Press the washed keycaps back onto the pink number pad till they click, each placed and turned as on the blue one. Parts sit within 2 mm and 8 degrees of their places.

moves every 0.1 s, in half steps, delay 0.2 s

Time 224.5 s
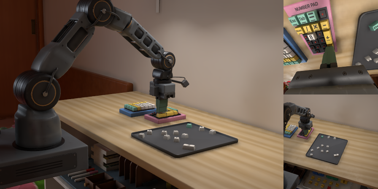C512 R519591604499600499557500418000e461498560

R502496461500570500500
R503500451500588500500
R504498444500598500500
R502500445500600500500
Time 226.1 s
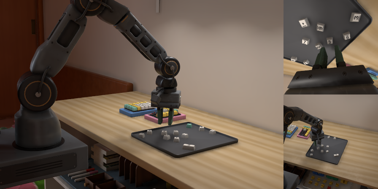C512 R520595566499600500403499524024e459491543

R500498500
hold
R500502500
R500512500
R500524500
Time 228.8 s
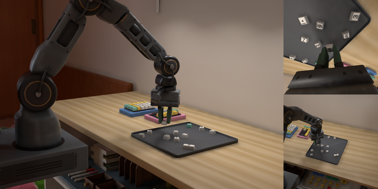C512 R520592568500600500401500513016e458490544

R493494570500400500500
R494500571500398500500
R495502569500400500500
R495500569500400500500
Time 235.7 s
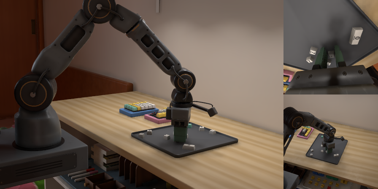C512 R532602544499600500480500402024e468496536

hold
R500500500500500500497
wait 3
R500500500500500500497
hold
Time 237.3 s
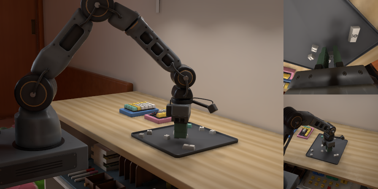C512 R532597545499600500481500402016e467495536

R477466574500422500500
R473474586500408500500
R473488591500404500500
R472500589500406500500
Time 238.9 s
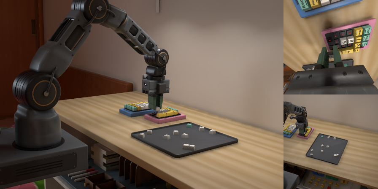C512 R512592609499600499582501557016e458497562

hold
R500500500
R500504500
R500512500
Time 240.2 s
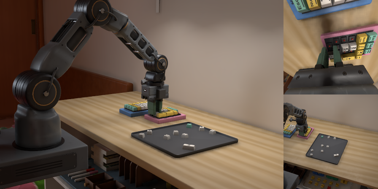C512 R512597609500600500581500558016e460499563

R500530500
hold
R500526500
R500514500
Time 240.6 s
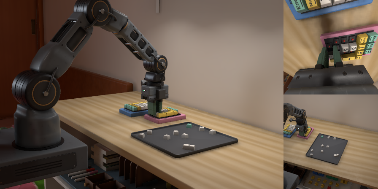C512 R512597609500600499582500558016e460499564

R500504500
R500500500
hold
hold
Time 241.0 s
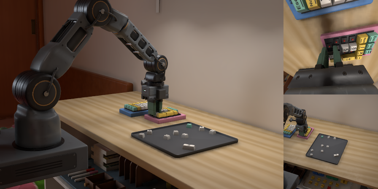C512 R512597609500600499581501558016e460499564

R500500500500500500510
R500500500500500500508
hold
hold
hold
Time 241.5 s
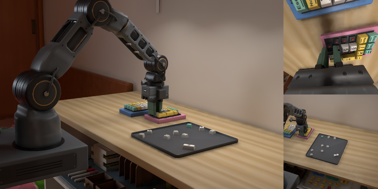C512 R512597609499600499581501558024e460499563

hold
R502488499
R500466500
R509454492500508500500
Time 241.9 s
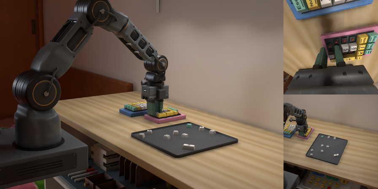C512 R512597609499600499581501558024e460499563

R525464480500524500500
R547478465500542500500
R568490450500560500500
R579500441500570500500
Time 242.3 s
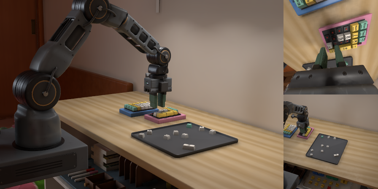C512 R516589606499600500588501548024e459497561

R582504439500572500500
R577512442500568500500
R568528450500560500500
R555536460499548498500
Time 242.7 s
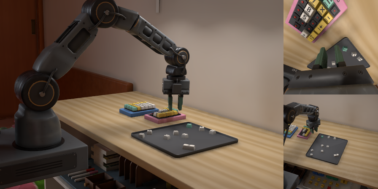C512 R533589594499600500600501497024e466500556

R539534472499534498500
R521522485500520500500
R508510493500508500500
hold
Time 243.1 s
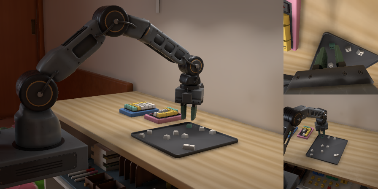C512 R543596586499600500594501465024e475506554

hold
hold
R500512500
R498524501
R500528500
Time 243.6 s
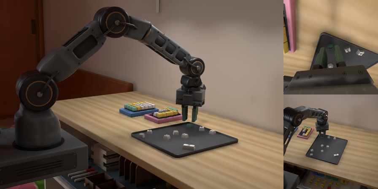C512 R544596585499600500593501464024e475507554

R500522500
R500512500
hold
hold
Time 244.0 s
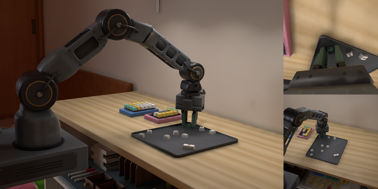C512 R543602585499600500593501464024e477509555

R500500500500500500497
hold
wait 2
R500498500500500500497
hold
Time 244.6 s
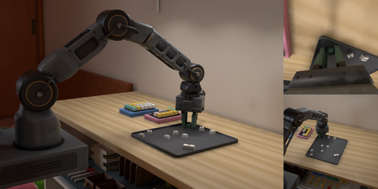C512 R543602585499600500593501464021e477510555

R500500500500500500497
hold
R500500500500500500497
hold
R500498500
R500478500
R499456503500502500500
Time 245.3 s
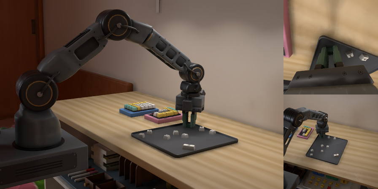C512 R543602585499600500593501464016e477509555

R493452523500512500500
R488460549500526500500
R481466581500542500500
R475470602500552500500
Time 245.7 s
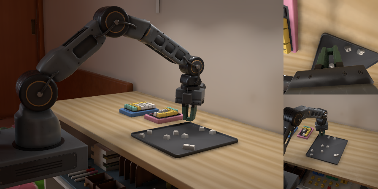C512 R543594587499600500592501460016e475507555

R473486603500554500500
R478504588500548500500
R484520563500536500500
R490526541500522500500
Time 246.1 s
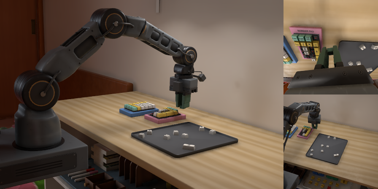C512 R538589607500600499572500431016e472509563

R497516518502510499500
hold
hold
hold
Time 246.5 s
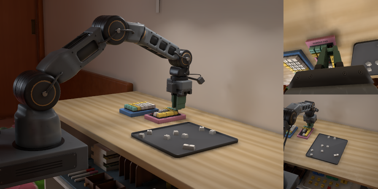C512 R536593617500600499558499419016e473514569

R500500500
R500502500
R500508500
R500512500
R500512500
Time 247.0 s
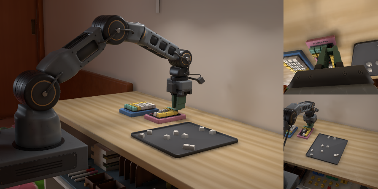C512 R536593617500600500558500419016e473514569

R500508500
hold
hold
R500500500500500500507
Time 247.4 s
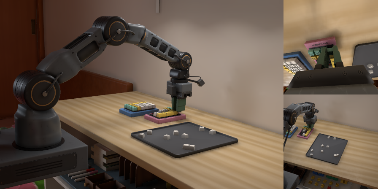C512 R536595617500600500558500419016e473515569

hold
hold
hold
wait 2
R500496500500500500476
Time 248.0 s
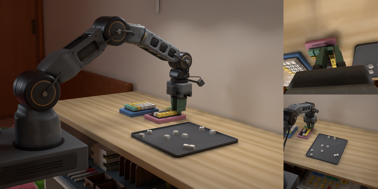C512 R536595617500600500558500419023e473515569

R500492500
hold
R499502503
R499512503
R500520500
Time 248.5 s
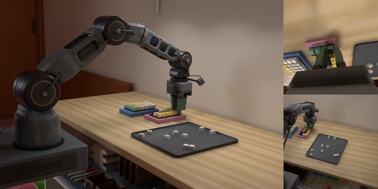C512 R536594617500600500558500419022e473514569

R499524498
R499530498499500503500
R499530498
R499528498
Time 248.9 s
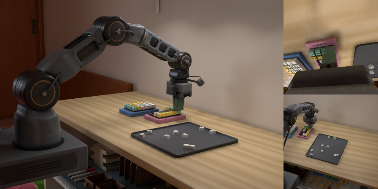C512 R536595617501600500558500419000e473515569

R499516498
R499504498
R499502498
hold
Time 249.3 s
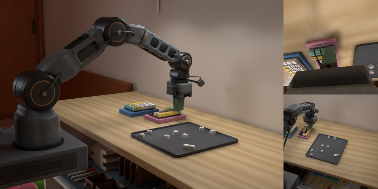C512 R536595617499600500558500419000e473515569

hold
hold
R499478498500500500524
R499458494500502500500
R502462473500508500500
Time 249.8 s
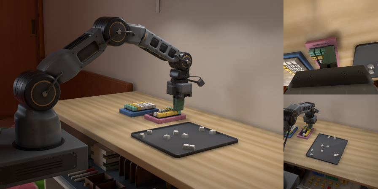C512 R536595617500600500558500419000e473515569

R505482446500518500500
R505494411500528500500
R504498386500536500500
R506500375500538500500
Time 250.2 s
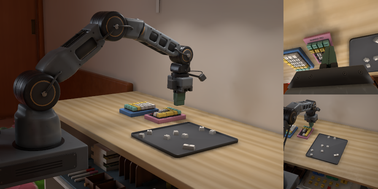C512 R536589611500600500552500415004e471510565

R505500376498538501500
R505500376498540501500
R506500375500540500500
R507500372500540500500
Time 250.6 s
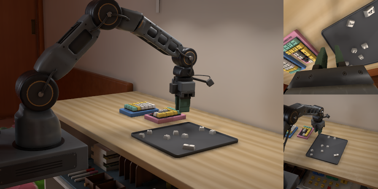C512 R537588585499600500527500404024e469500552

R506500375498538501500
R506502375498538501500
R506506378498538501500
R505520387500536500500
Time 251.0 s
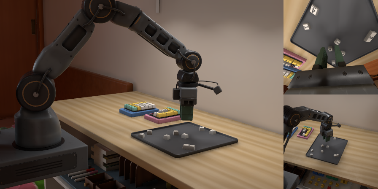C512 R538588558499600500497500400024e467496540

R504532402499530498500
R503536428497522499500
R504530456498514501500
R502518480
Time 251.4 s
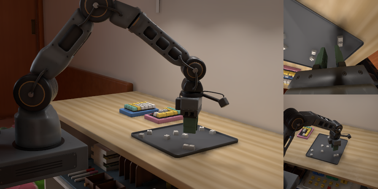C512 R539592533499600501471501404024e468496531

R500506493500502500500
hold
hold
R502512503
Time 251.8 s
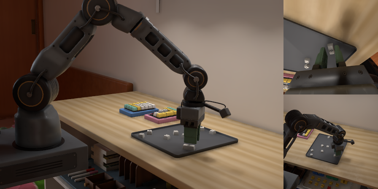C512 R539596527499600500464500407024e470497528

R502524503
R501526502
R498522501
hold
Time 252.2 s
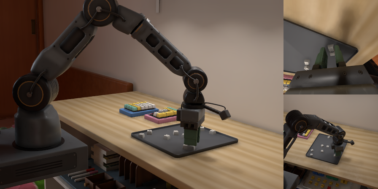C512 R539599527499600500464500407024e471498528

R500504500
hold
hold
R500500500500500500497
